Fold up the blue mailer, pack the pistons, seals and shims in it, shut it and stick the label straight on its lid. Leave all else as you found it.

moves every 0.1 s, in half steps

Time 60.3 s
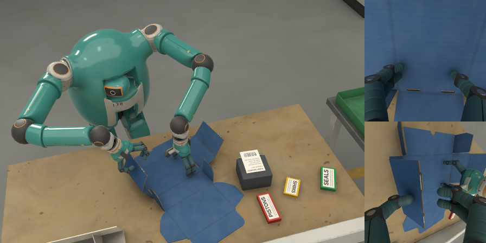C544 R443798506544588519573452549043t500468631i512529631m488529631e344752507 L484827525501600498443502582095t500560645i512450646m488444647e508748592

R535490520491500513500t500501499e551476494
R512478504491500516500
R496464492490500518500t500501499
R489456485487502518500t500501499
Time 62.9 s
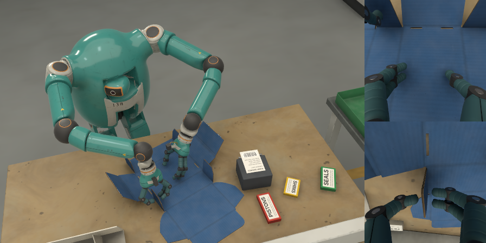C544 R458823477514597480583500556023t500479629i512519631m488519631e379756510 L472827518459584465444507582079t500550645i512455647m488453646e520761607

R501502496
Lm500501500
Lt500498500
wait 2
R501502498 L497526498
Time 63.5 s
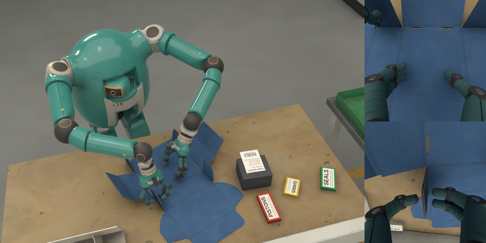C544 R458823477514597480583500556023t500479629i512519631m488519631e379756510 L472827518459584465444507582079t500550645i512455647m488453646e520761607

Rt500505500i500496500m500496500 L499528494
R501504498t500506500i500495500m500495500
Ri500495500m500495500 L497528498
R502502497t500503500i500495500m500495500
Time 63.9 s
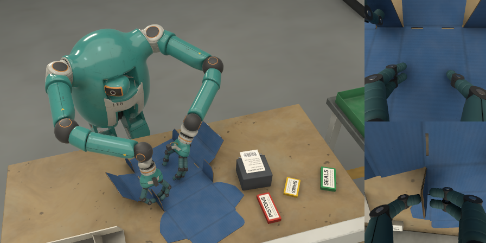C544 R458823477514597480583500556013t500485629i512515631m488515631e379756510 L472827517459584465444507582080t500552644i512455647m488455645e519761606

Rt500503500i500495500m500495500
Ri500495500m500495500
Rt500503500i500495500m500495500
Rt500504500i500495500m500495500
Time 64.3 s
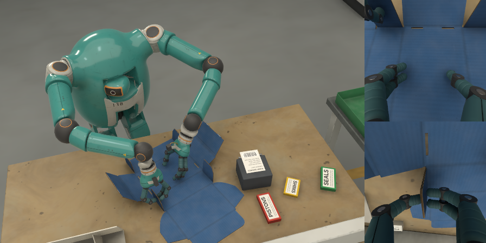C544 R458823477514597480583500556005t500487630i512509631m488509631e380756510 L472827517459584465444507582080t500552644i512455647m488455645e519761606

Rt500504500i500495500m500495500
Rt500504500i500495500m500496500
Rt500502498i500498498m500498498
Rt500506495i500494496m500495496
Rt500511491i500491493m500491493
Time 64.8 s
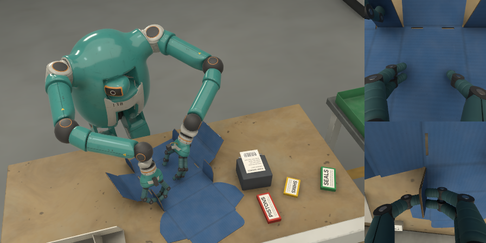C544 R458823477514597480583500556000t500490629i512507631m488506630e379756510 L472827517459584465444507582080t500552644i512455647m488455645e519761606

Rt500512491i500490493m500490494
R498500499t500513492i500489493m500489494
R493492507497500498500t500512492
R484484516493500495500
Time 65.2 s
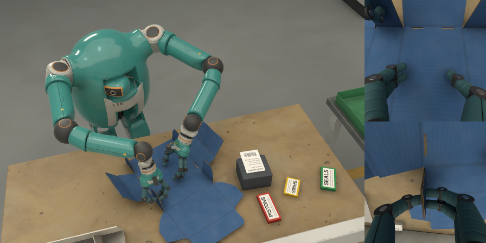C544 R458823478514597480583500556000t500491629i512507630m488506630e378756509 L472827517459584465444507582080t500552644i512455647m488455645e519761606

R480482525490500493500i500488493
R477482530489500492500
R475484536489500492500e455482491
R477488540490500493500e459482493
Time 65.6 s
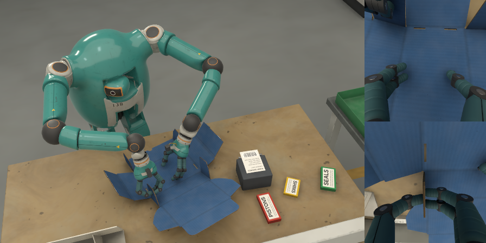C544 R453819483520593470583500556000t500491630i512506632m488505630e368753507 L471827517458584465445508583080t500553644i512455647m488457645e519762606

R477494543490500493500
R477502543490500493500
R477512540490498493500
R479518537493498493500t500510493i500491493m500493496
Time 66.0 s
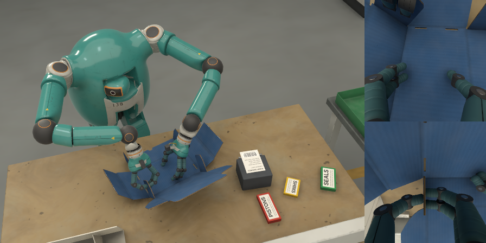C544 R449818490525589463583500556000t500490630i512506632m488505630e361753506 L471827517458584464445508583080t500553644i512455647m488457645e519762606

R487516525t500504498i500497498m500498499 L508528503502498497500
R495512514t500499500i500501500m500501500
Rt500498500i500502500m500502501
R500508503t500497500i500503500m500503501
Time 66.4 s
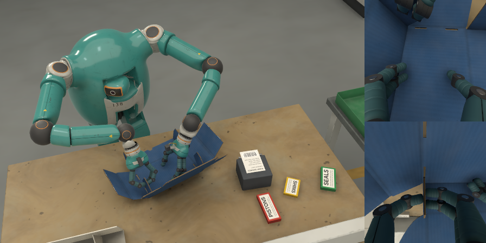C544 R447820494527588461583500556001t500489630i512507632m488506630e359754506 L471827517458584464445508583080t500553644i512455647m488457645e519762606

Rt500496499i500504499m500504500
Rt500493499i500509499m500509500
Rt500496500
Ri500505500
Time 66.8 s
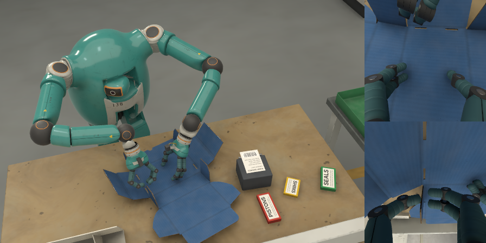C544 R447820494527588461583500556014t500483629i512514631m488513630e359754506 L471827517458584464445508583080t500553644i512455647m488457645e519762606

Ri500502500
R501498498t500498500i500503500m500504501
R495476504t500496500i500504500m500504501
R485456511503500502500
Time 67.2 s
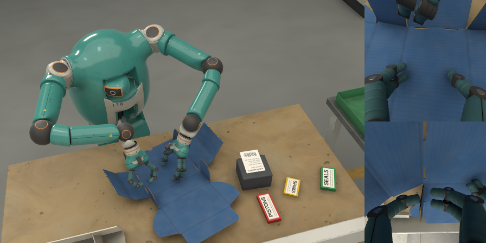C544 R446818494527588461583500556019t500481630i512518631m488518631e358753506 L471827517458584464445508583080t500553644i512455647m488457645e519762606

R454458534507500505500m500502500
R423472554510502507500
R405482553516502511500
R404488550522500513500e432466511
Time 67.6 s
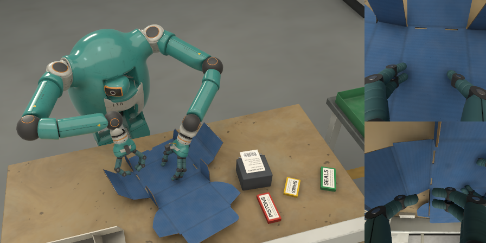C544 R432810504523592467583500556023t500479630i512520631m488519631e346746507 L471827517458584464445508583080t500553644i512455647m488457645e519762606

R437494573521500515500
R473500598516500511500
R495520594510500510500
R501540572507500507500
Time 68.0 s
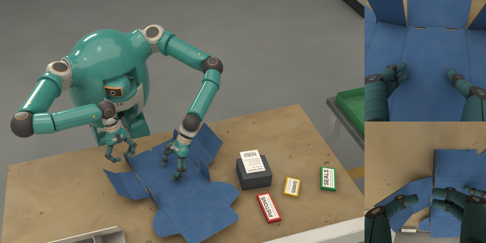C544 R422811523515596478583500556024t500479630i512520631m488519631e345744507 L471827517458584464445508583080t500553644i512455647m488457645e519762606

R502552543
R502552521
R501544508
R502536501
